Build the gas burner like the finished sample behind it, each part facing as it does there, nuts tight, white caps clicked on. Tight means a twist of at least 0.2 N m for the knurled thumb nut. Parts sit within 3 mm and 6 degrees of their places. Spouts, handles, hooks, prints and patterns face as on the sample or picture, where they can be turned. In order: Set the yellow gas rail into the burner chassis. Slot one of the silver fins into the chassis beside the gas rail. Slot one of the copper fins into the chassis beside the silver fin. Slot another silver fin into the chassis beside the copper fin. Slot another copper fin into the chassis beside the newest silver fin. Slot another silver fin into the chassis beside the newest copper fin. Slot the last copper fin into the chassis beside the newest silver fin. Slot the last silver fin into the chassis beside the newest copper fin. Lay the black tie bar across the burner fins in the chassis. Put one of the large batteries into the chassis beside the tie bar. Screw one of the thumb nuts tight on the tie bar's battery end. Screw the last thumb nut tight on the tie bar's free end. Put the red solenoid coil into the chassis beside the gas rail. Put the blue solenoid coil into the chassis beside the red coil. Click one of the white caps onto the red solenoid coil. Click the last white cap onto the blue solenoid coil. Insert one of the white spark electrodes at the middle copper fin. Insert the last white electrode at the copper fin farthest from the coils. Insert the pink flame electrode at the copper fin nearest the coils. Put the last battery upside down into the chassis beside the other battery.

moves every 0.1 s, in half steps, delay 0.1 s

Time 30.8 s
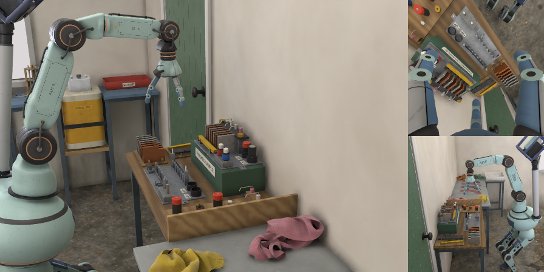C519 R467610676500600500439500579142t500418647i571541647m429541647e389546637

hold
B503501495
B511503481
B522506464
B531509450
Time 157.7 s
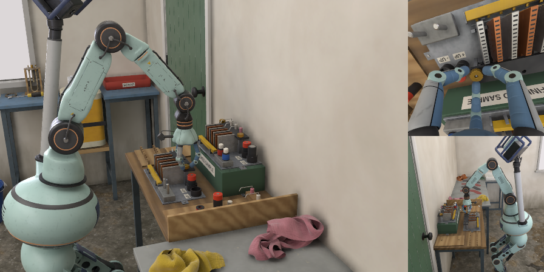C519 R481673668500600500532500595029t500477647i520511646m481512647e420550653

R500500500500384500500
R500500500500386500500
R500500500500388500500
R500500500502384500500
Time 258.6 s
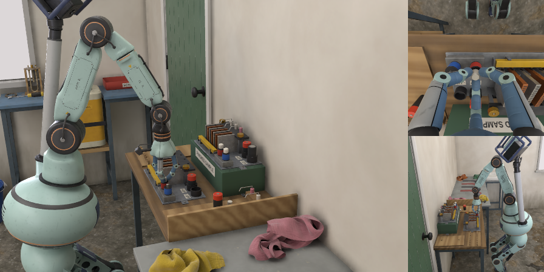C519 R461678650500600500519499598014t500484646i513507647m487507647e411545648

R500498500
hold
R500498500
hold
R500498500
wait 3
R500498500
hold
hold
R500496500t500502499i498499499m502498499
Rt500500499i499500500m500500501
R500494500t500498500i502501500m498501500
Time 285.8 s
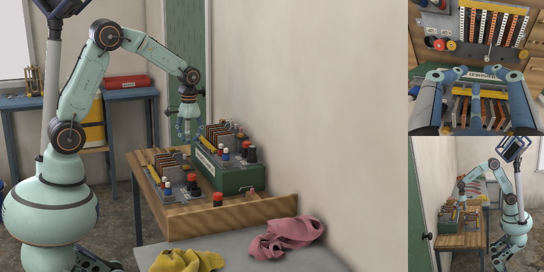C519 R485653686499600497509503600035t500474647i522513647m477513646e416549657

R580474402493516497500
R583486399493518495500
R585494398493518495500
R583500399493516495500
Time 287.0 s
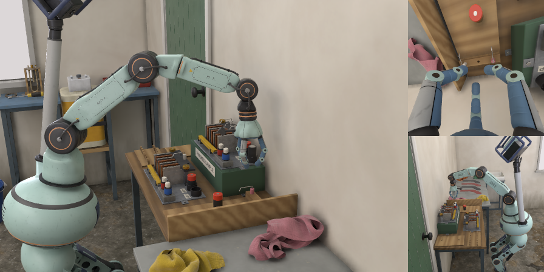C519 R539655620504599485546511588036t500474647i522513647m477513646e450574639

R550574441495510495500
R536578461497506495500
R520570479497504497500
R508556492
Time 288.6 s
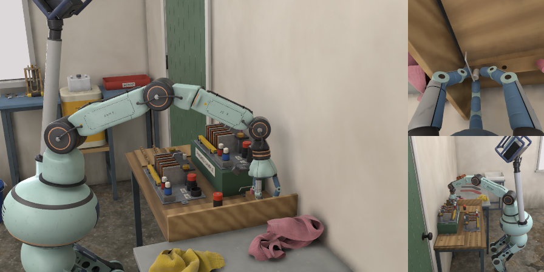C519 R550683607508598482548512587019t500483647i514508647m483509647e463595632

Rt500505500i495497499m504498500
R500500500t500505500i495497500m504498500
Rt500500499i500499500m504497500
Rt500503499i497498498m503498499
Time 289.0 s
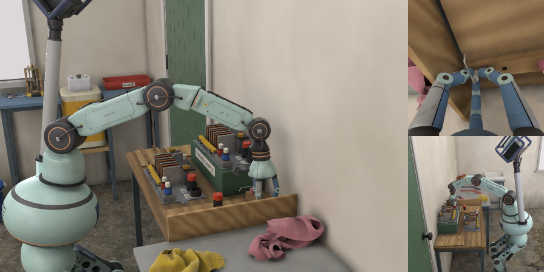C519 R550683607508598482548512587011t500487647i511507648m487508647e463596632

Rt500508496i491495494m507496495
Rt500510495i489494493m509495494
Rt500509496i490494494
hold
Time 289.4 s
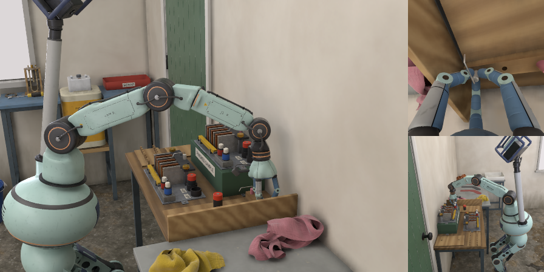C519 R550684607508598482548512587009t500488646i510506646m488507646e463596632

R500496500
R500490500t500508496
R500474500
R500454500
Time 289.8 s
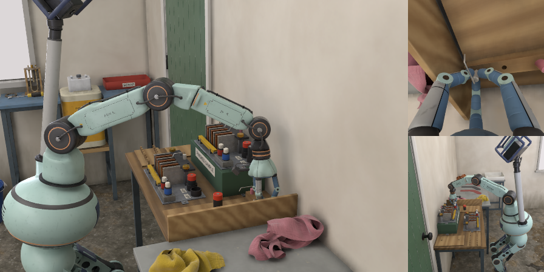C519 R550682607508598482548512587009t500488647i510506646m488507646e463595632

R497428505
R492408512
R481400525
R469404542
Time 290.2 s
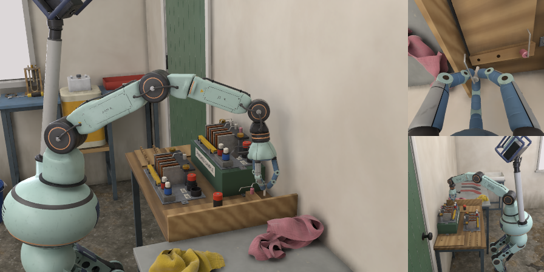C519 R549665609508598482548511587009t500488646i510506646m488507646e460589633

R453412562
R440424579t500509495i489492493m511493494
R432442589t500510495i487492492m512492493
R427458595500498502500t500511495i487491492m513492493
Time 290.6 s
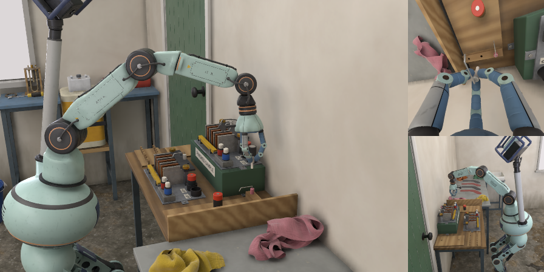C519 R537647624509598482548511587009t500488646i510506646m488507646e449572640

R423470602
R421480602
R421488604
R422496606
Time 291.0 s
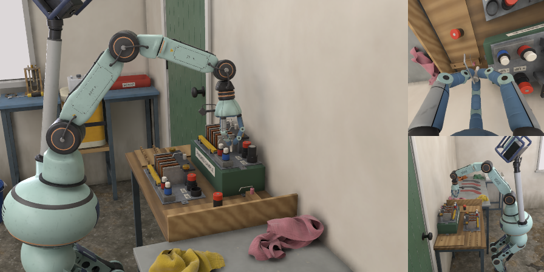C519 R520641646509598482547511587008t500488647i510506646m488507646e433558649

R421500604500498502500
R420504607
R420508607
R420514607
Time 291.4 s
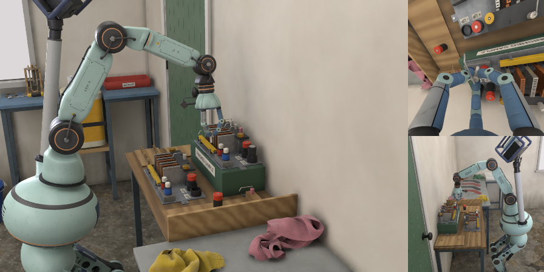C519 R503641669509598482547512588008t500488647i510506646m488507646e421550655

R422522606
R423528604
R428538597
R434550587502498502500
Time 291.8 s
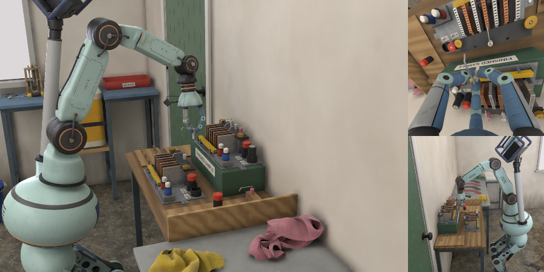C519 R485646691509598482547512588008t500488647i510506646m488507646e414548659

R448562569
R466564549
R480560529
R491550512
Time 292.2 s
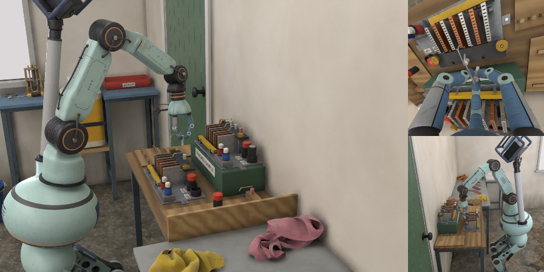C519 R475659705508598483546512588008t500488647i510506646m488507646e415550666

R497532505t500509495i489493494m510493494
R498516500t500508496i491494495m508494495
R500506500
R500502500
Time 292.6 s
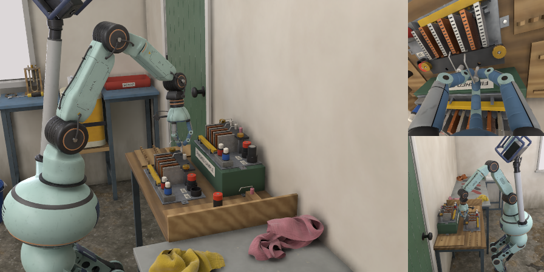C519 R474665706508598483546511588009t500488647i510506646m488507646e418553669

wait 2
R500502500
R500506500502502500500
R500508500502504502500
R500510500505504503500
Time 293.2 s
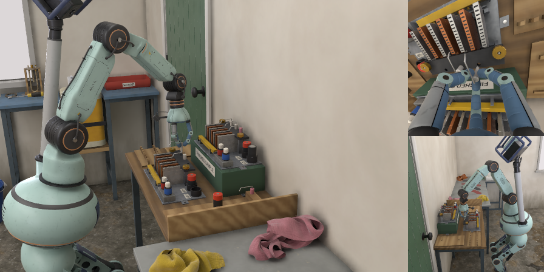C519 R474666706508598484546511588009t500488647i510506646m488507646e418553669

R500510500505504503500
R498510498502504502500
R498512498502504502500
R500512500
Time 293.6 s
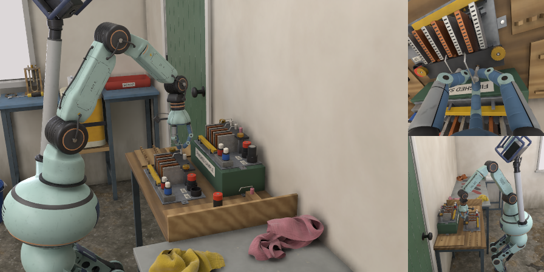C519 R474668706506599486549509587009t500488647i510506646m488507646e419553669

R500512500
R500510500
R500510500
R500510500
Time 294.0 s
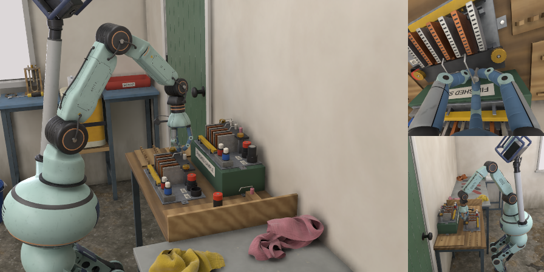C519 R474670706505599487550509586009t500488647i510506646m488507646e420554670

R500510500
R500510500
R500512500
R500510500
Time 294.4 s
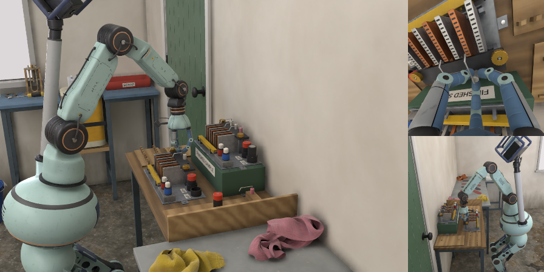C519 R474673706505599487550509586009t500488647i510506646m488507646e421555670

R500508500
hold
R500500500t500510495i489492493m510493494
Rm511493494
hold
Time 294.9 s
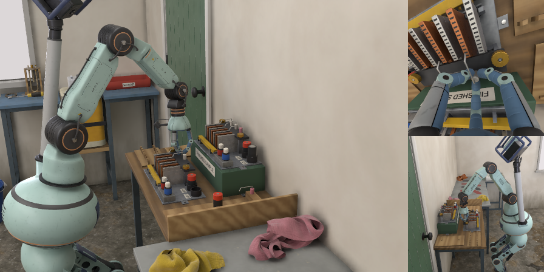C519 R474674706505599487550509586009t500488646i510506646m488507646e422555671

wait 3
Rt500508496i491493495m509494495
Rt500503498i496497498m503498498
Rt500499500i501500500m499500500
Rt500497500i503502500m497501500
Rt500495500i504502500m496502500
Rt500492500i508504500m493504500
Rt500494500i506503500m496503500
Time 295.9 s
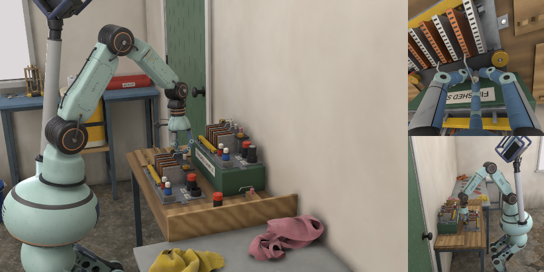C519 R474674706505599487550509586017t500483647i513508646m485509646e422555671

Rt500497500m498501500
hold
R500494500i502501501
R502484498
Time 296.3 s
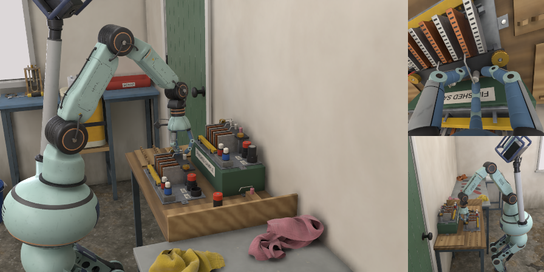C519 R474674706505599487550509586026t500479647i518510646m481511646e422555671

R502476498
R500472500
R500472500
R500476500i499500500
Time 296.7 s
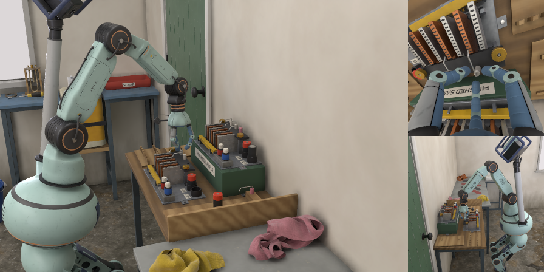C519 R474668706505599487550509586027t500479647i519511647m481510646e420554669

R500484500
R500492500
hold
hold
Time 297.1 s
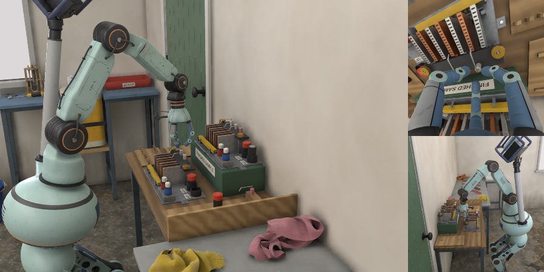C519 R474666706505599487550509586026t500479647i518511647m481510646e418552668

R504480499t500495500i505502500m496503501
R507458494
R521438477500498500500
R540428458502498502500
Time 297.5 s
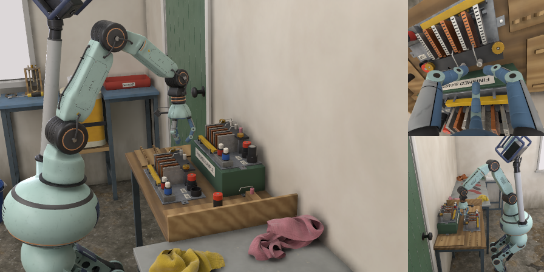C519 R475659705505599487549509586034t500474647i522512647m478513647e417551666

R559436437502498502500
R572448422502496502500
R581464414505496503500
R584476409505496503500
